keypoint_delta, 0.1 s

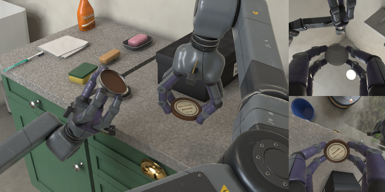R 84 521 749, -17 98 9, -94 -19 29, 60, tips 23 -40 175, 22 39 176, -22 40 175, -22 -40 175. L -96 451 745, 56 -81 -19, 3 -21 98, 50, tips 23 34 175, 22 -36 175, -22 -36 175, -22 34 176. Camera 658, -2 54 84, 100 4 0

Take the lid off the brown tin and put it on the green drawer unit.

R511541508505495491534511491t499529491i500456484m500457484r500543485 L500500500500503486500497515t499472490i500543483m501542483r500459483
